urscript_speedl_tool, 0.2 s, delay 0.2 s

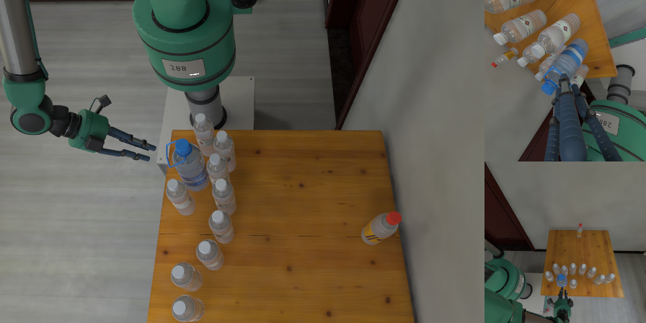R -306 855 439, 67 74 3, -73 67 -15, 27. Camera 1124, -3 91 42, 100 4 0

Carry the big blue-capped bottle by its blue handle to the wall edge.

speedl(in_tool([0.004, 0.002, 0.102, 0.00, -0.03, -0.03]), a=5)
rq_move(202)
